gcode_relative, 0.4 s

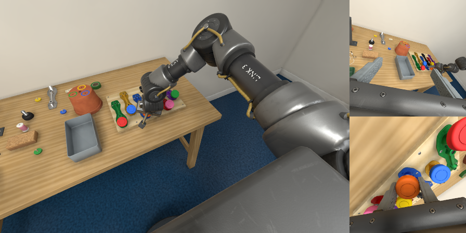R 646 -133 54, 57 2 -82, 41 86 31, 47. L 413 412 350, 84 -44 -31, -37 -89 25, 110. Base. Camera 119 -34 624, 59 -29 -76, -44 -90 0

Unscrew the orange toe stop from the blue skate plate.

T1 G91 G1 X0.0 Y0.0 Z0.0 A-0.1 B0.2 C0.4 S57.7
